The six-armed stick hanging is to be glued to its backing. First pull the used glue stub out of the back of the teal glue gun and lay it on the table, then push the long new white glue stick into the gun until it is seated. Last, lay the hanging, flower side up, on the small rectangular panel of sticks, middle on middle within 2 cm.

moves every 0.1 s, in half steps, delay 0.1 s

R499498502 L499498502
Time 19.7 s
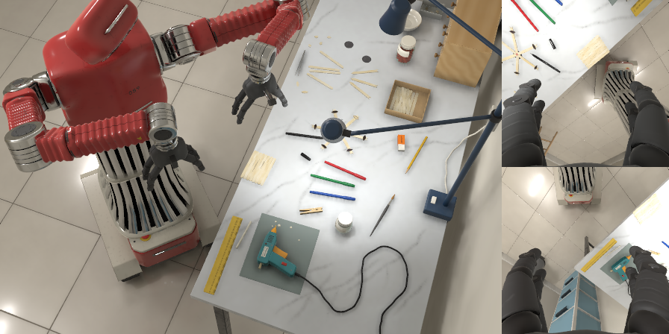C560 R444863458500600500591500541126t518426647i518574647m482574647r482426647e364817451 L503878521500600500409500459126t518574647i518426647m482426647r482574647e528848594

hold
hold
R499496502
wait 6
R499502502e503516493 L500502500e502508496
R500514500e509550480 L500512500e506528492
R501530498e516578470 L500526500e508548486
R501542498e516590468 L500540500502500501500e508560488
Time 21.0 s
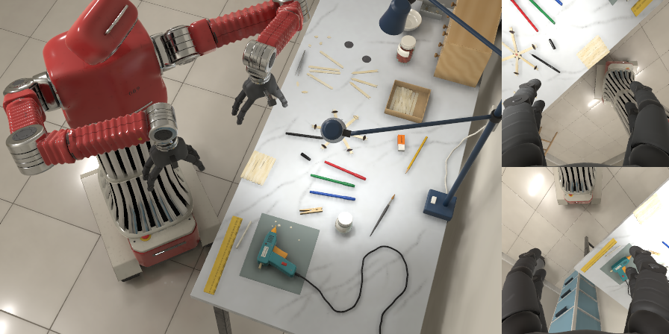C560 R444865458500600500591500541126t518426647i518574647m482574647r482426647e366826447 L503880521500600500409500459126t518574647i518426647m482426647r482574647e529854592

R500550500502500501500e517594471 L500550500e507564490
R500552500e518592475 L500550500e506564492
R500550500e516584479 L500548500e506562492
R499544502e515576481 L499544502e506560492
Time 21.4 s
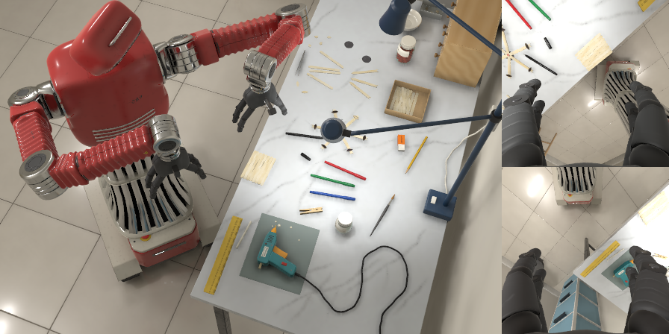C560 R445875457499600501591500541126t518426647i518574647m482574647r482426647e368841442 L503890521500600501409500459126t518574647i518426647m482426647r482574647e530864591

R499540502e514572482 L499542502e506558492
R499544502e514574482 L499544502e505558494
R500544500e514572482 L499544502e505554494
R499544502e516572483 L499544502e503552497
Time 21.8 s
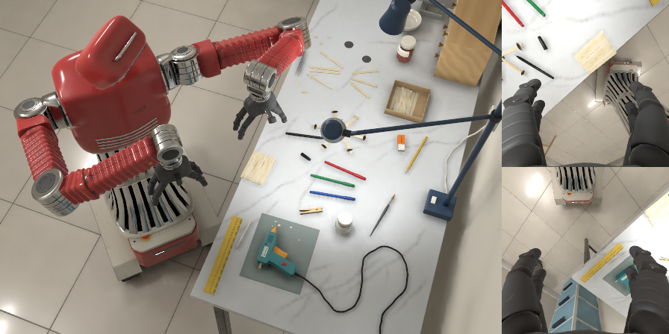C560 R445885457500600501591500541126t518426647i518574647m482574647r482426647e371857439 L503900521500600501409500459126t518574647i518426647m482426647r482574647e531876589

R498542504e514566484 L499542502e503548497
R498540504e510556487 L499540502e503546499
R498532504e506540487 L499534502e503540499
R498522504498500499500e504530491 L498524504e501536498
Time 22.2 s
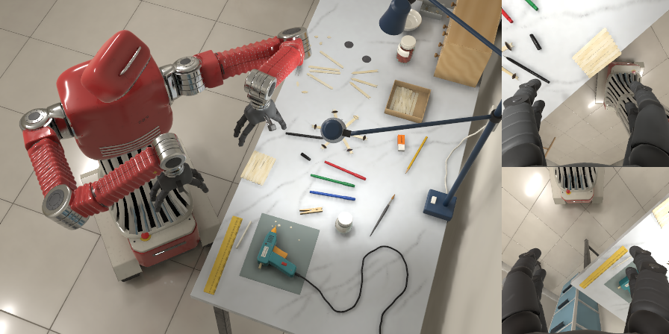C560 R445896457499600501591500541126t518426647i518574647m482574647r482426647e374873435 L503911521500600501409500459126t518574647i518426647m482426647r482574647e532889588

R498508505e505518494 L498512505498500499500e502526496
hold
hold
L499496502
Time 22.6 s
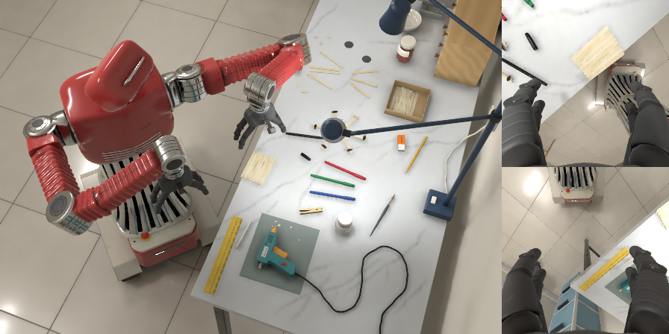C560 R444898458500600500591500541126t518426647i518574647m482574647r482426647e375875434 L503913521500600500409500459126t518574647i518426647m482426647r482574647e532892588

hold
hold
R512504488500508496500t500504500i500496500m500496500r500504500e492492499 L500500489491504500500t500496500i500504500m500504500r500496500
R533514471500518489500t500507500i500493500m500493500r500507500e485478500 L506500472478510499500t500493500i500508500m500508500r500492500
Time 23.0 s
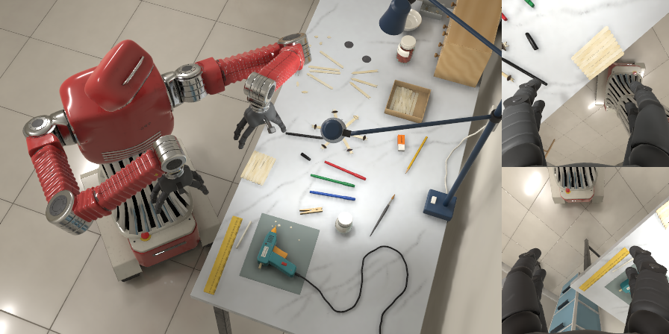C560 R444898458500600500591500541126t518426647i518574647m482574647r482426647e375875434 L503913521500600500409500459126t518574647i518426647m482426647r482574647e532892588

R551524455500526485500t500510500i500491500m500491500r500509500e484474502 L512502459470514498500t500490500i500510500m500510500r500490500
R560526448499530482500t500510500i500490500m500490500r500510500e489474504 L513502456466516498500t500490500i500510500m500510500r500490500
R562528444500532480500t500508500i500490500m500490500r500510500e499490502 L513502456466516498500t500492500i500510500m500510500r500490500
R562526444499534478500t500506500i500490500m500490500r500510500 L511500455464516497500t500494500i500510500m500510500r500490500
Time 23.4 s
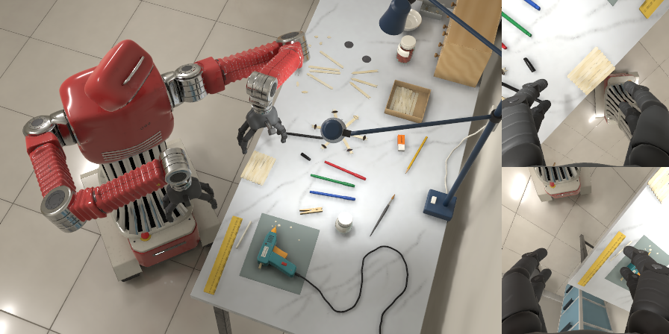C560 R456903448511599500597490522106t518439647i518561647m482561647r482439647e373870435 L506914512500598478405493470107t518561647i518439647m482439647r482561647e530894593

R561530446498532479500t500505500i500489500m500489500r500511500 L511500455464516497500t500495500i500511500m500511500r500489500
R564530445500532480500t500506500i500489500m500489500r500511500 L513500456465516500500t500494500i500511500m500511500r500489500
R566530446500532480500t500507500i500489498m500489498r500511498 L513502456465516500500t500493500i500511500m500511500r500489500
R563528447498534479500t500508499i500489493m500489493r500511493 L513502456466516498500t500492500i500511500m500511500r500489500
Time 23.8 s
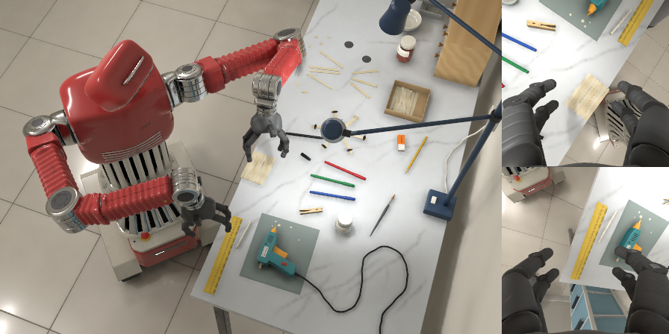C560 R470910436524597496597476499086t518447647i518548647m482548647r482452647e377875435 L508914501497589455402488483086t518554647i518452647m482452647r482548647e527897600

R562528449498532479500t500508500i500489489m500489489r500511489 L511502457464516497500t500492500i500505500m500505500r500495500
R563528447499532478500t500508496i500490486m500490486r500510486 L511502455463516499500t500492500i500505500m500505500r500495500
R562534449500532480500t500509492i500491490m500491490r500509490 L513502456463516499500t500491500
R560536454499528482500t500509490i500491495m500491495r500509495 L514502454465516500500t500499500i500508499m500508499r500492499
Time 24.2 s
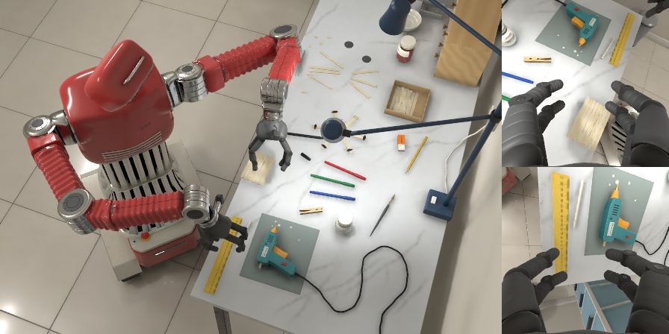C560 R482915426534593489591464479062t518456646i518534636m482534636r482466636e382879437 L510915492493577437401487496069t518545647i518459647m482459647r482541647e525899604

R550540466499520487500t500509488i500490499m500490499r500510499 L513502456466514498500t500486498i500525495m500525495r500475495
R535542481499510493500t500509492i500489500m500489500r500511500 L513502456466514498500t500498500i500499500m500499500r500501500
R519534491t500508495i500489500m500489500r500511500 L514502454463516499500e499514502
R507514499t500507499i500495500m500495500r500505500 L513504456465516500500
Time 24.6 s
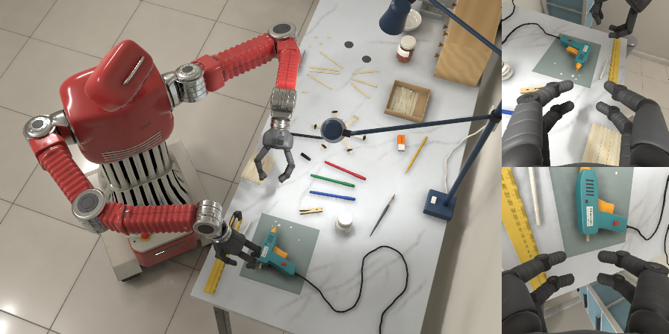C560 R493925417540590484584457466035t518470631i518521631m482521631r482479631e389886440 L514915480484558420401490512049t518535646i518471646m482471646r482529646e524902607

Rt500506500i500496500m500496500r500504500 L511504455466516498500t500501500
Rt500505500 L509504456466516498500
Rt500507500 L506510452466514498500
Rt500506500 L505516445470512498500
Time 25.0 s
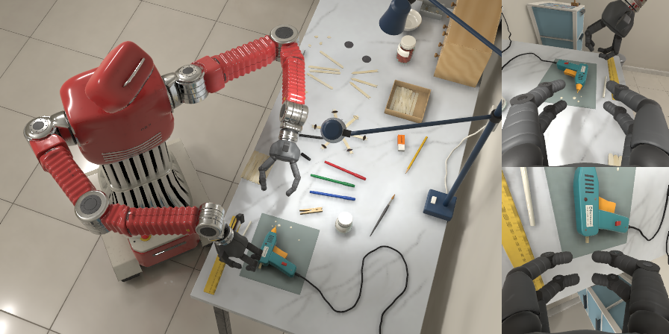C560 R493926417541590484583456466022t518478631i518516631m482516631r482484631e389887440 L516916470474537411404496526060t518538647i518462647m482462647r482538647e526902603

Rt500506500 L498524440481508498500
Rt500503498i500495497m500495497r500505497 L489534436
Rt500502500i500500499m500500499r500500499 L482538437e527476433
Ri500501500m500501500r500499500 L481534445498500499500e521480439
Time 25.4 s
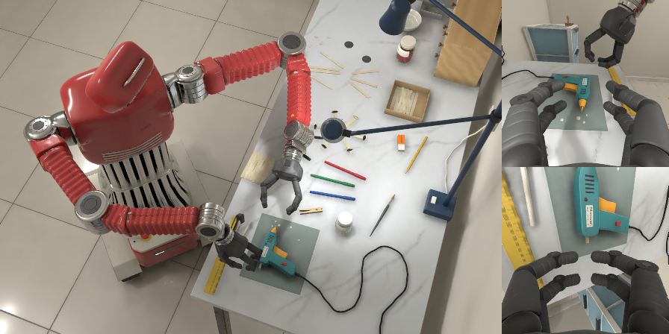C560 R493926417540590484583456466014t518484630i518514630m482514630r482486630e389887440 L515921458470527408405499531060t518538647i518462647m482462647r482538647e530901594

L487522466e516486459
L493512486
hold
hold
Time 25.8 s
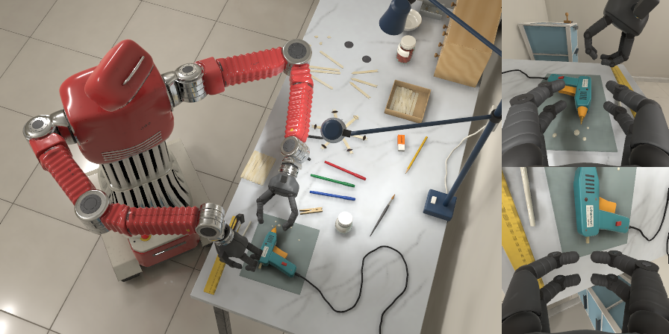C560 R493927417540590484583457466014t518485631i518515630m482515630r482485630e389886440 L513927450470526408405500531060t518538647i518462647m482462647r482538647e533898585

hold
hold
R499496502 L499494502
R499492502 L498492504
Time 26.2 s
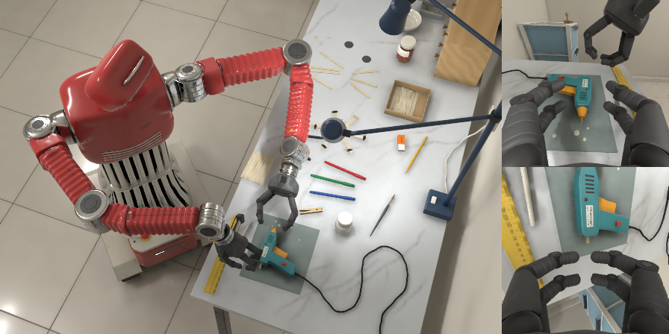C560 R493927417540590484583456466014t518485631i518515630m482515630r482485630e389886440 L513927450470526408405500531060t518538647i518462647m482462647r482538647e533898585

hold
hold
hold
R512516499499498502500 L498514486500498500500
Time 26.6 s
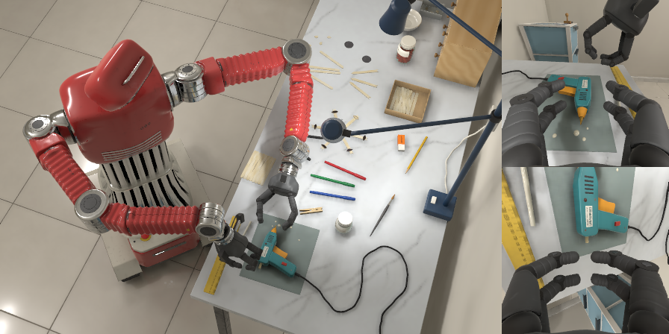C560 R493926417540590484583456466014t518485631i518515630m482515630r482485630e390886440 L512926450470526408405500531060t518538647i518462647m482462647r482538647e533898585

R523534493501498503500 L495530472
R529546489502498505500 L496538465500498500500
R527544488502498505500 L495530467500498500500
R522536495 L493516473500498500500
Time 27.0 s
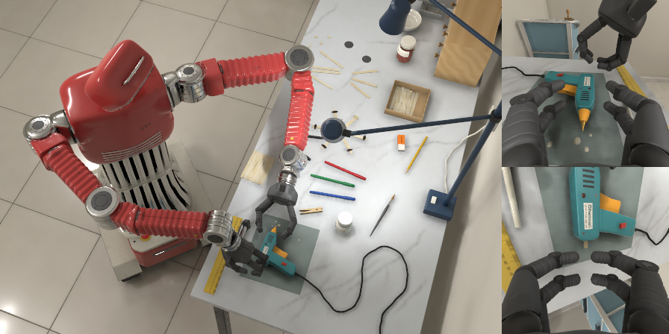C560 R498934415538591485585459467014t518485631i518515630m482515630r482485630e395889445 L512933444471526408404500530060t518538647i518462647m482462647r482538647e535898580

R517530497 L491508476
R511522500
R510512507 L497498497
R506504507
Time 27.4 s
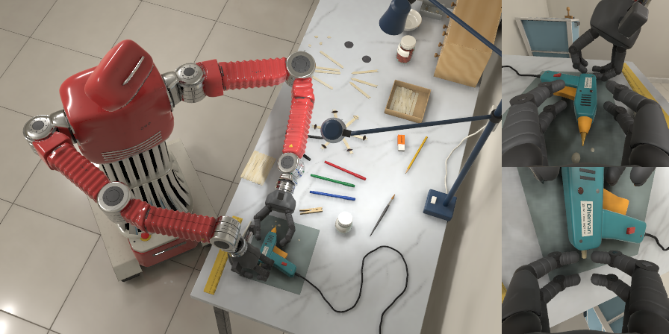C560 R501940415537592486586460467014t518485631i518515630m482515630r482485630e402893451 L511935440472526408404500529060t518538647i518462647m482462647r482538647e536899574

hold
hold
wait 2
Rt500502499i500498500m500498500r500502500
Rt500505499i500496500m500496500r500504500
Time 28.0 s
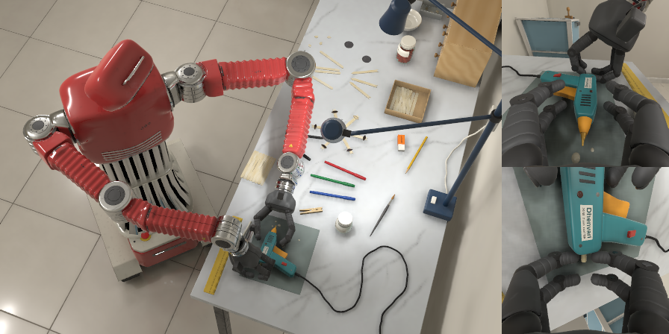C560 R502941415538592486586460467014t518485631i518515630m482515630r482485630e403893451 L511935440472526408404500529060t518538647i518462647m482462647r482538647e536899574

Ri500495500m500495500r500505500
Rt500504500i500495500m500495500r500505500
Rt500500501i500495500m500495500r500505500
Rt500498500i500495500m500495500r500505500
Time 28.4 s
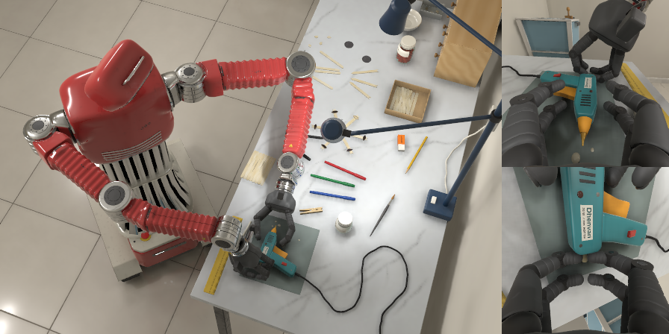C560 R502941415538592486586460467004t518490630i518510630m482510630r482490630e403893451 L511935440472526408404500529060t518538647i518462647m482462647r482538647e536899574

Ri500495500m500495500r500505500
Rt500505497i500494496m500495496r500505496
Rt500513492i500484488m500485488r500515488
Rt500518489i500478481m500477481r500522481
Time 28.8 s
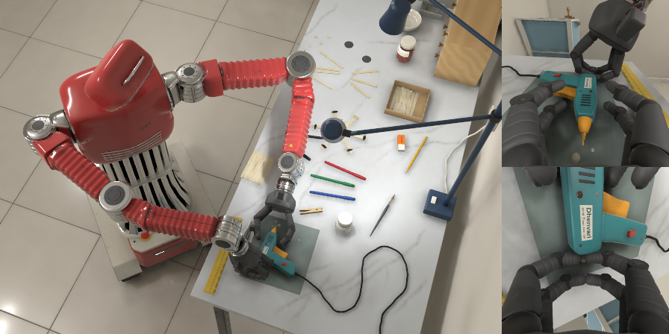C560 R502941415538592486586460467001t518489630i518507630m482506630r482494630e403893451 L511935440472526408404500529060t518538647i518462647m482462647r482538647e536899574

Rt500516489i500477480
Rt500517489i500475479m500476482r500524482
Rt500517488i500474478m500476481r500524481
Rt500518487i500473477m500476481r500524481
hold
Ri500472475m500475480r500525480 Lm500512500r500488500
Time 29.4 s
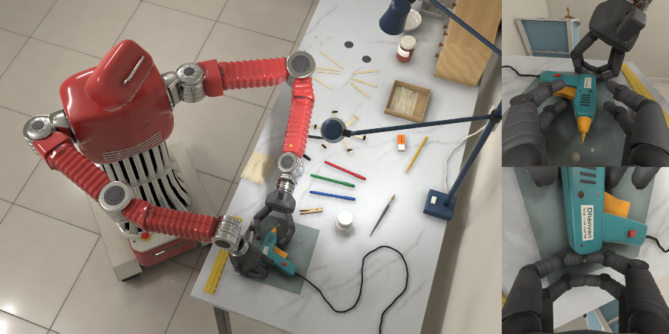C560 R502941415538592486586460467000t518491630i518507631m482505629r482495629e403893451 L511935440472526408404500529060t518538647i518462647m482462647r482538647e536899574

Lm500510502r500490502
Lm500519496r500481496
Lm500518495r500482495
Lm500518494r500482494
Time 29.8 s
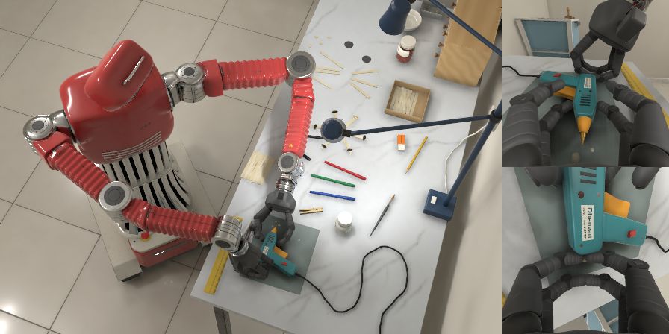C560 R502941415538592486586460468000t518491630i518507631m482505629r482495629e403893451 L511935440472526408404500529060t518538647i518462647m482476646r482524646e536899574

Lm500518494r500482494
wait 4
R498498495
R494498489
R490498478
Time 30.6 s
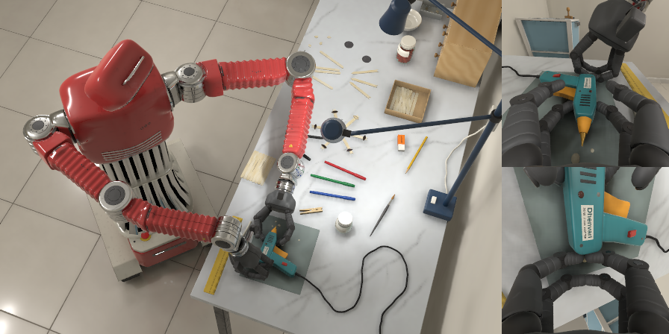C560 R502941414538592486586460468000t518491630i518507631m482505629r482495629e403893451 L511935440472526408404500529060t518538647i518462647m482476646r482523645e536899574

R488496473499500497500
R486496463500500496500
R479496453500500496500
R474496455
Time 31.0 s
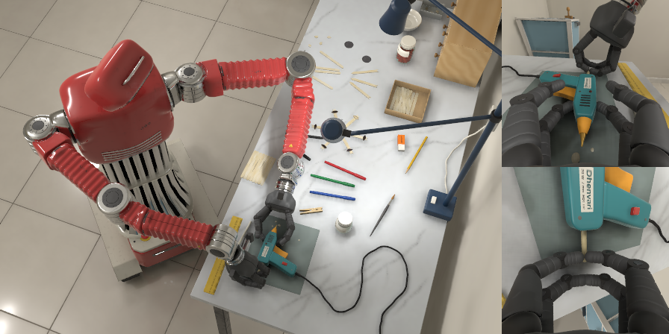C560 R499941407539591486585458467000t518491630i518507631m482505629r482495629e401894450 L511935440472526408404500529060t518538647i518462647m482476646r482523645e536899574

R465496465501500503500
R451494496504498515500
R437492522509498528500
R435494532511498534500e490480493
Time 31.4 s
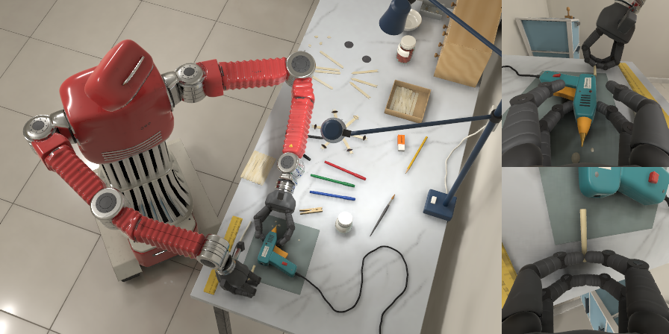C560 R490940403533593488588464467000t518491630i518507631m482505629r482495629e398894446 L511935440472526408404500529060t518538647i518462647m482476646r482523645e536899574

R445502530512500532500
R465512519509500524500
R487516510505500513500
R498512504
